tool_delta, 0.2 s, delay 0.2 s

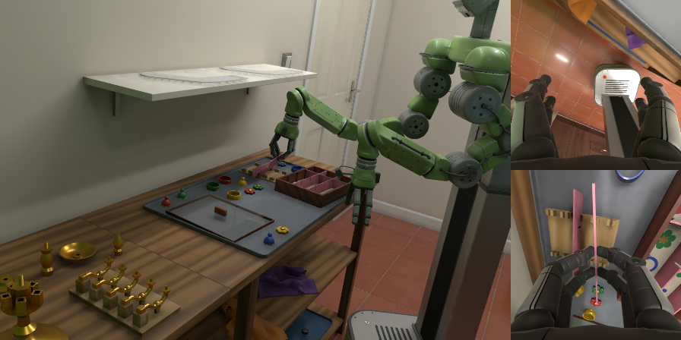R 157 556 1811, -17 98 8, 90 19 -38, 0, tips 18 -7 146, 18 7 146, -18 7 146, -18 -7 146. L 385 571 1352, 0 100 0, 4 0 100, 126, tips 18 74 147, 18 -74 147, -18 -74 147, -18 74 147. Base. Camera 657, 4 33 94, 99 -11 0

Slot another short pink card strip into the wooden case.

R493539493484496467500t500512494i500482491m500482491r500518491 L501500500 B500500500
